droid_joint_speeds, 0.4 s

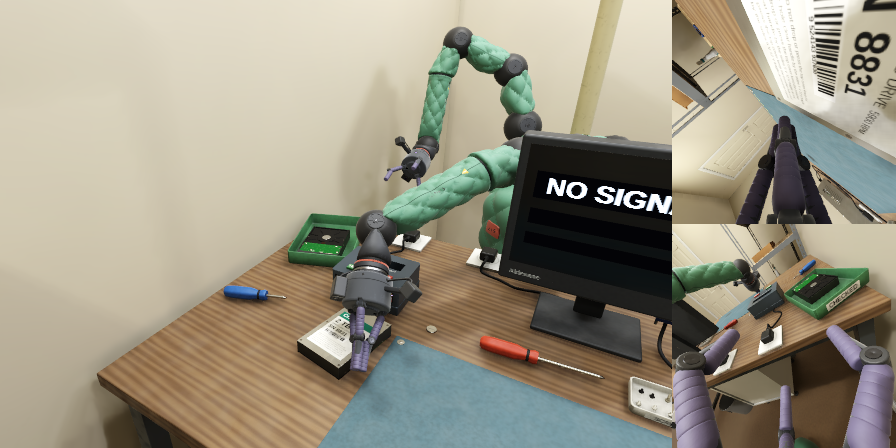R joints 19 9 36 121 108 59 1, 482 -83 100, 63 75 -19, 76 -65 0, 102. L joints 14 73 -6 40 -80 52 -11, 804 539 43, 35 73 -59, -39 -45 -80, 2. Torso joints 104. Camera 951 1029 541, -20 -88 -44, -97 23 -1

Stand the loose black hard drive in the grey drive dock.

[0.00, 0.00, 0.00, 0.00, 0.00, 0.00, 0.00, 0.00, 0.00, -0.02, -0.01, 0.06, 0.09, -0.54, 0.14, 1.00, 0.000]
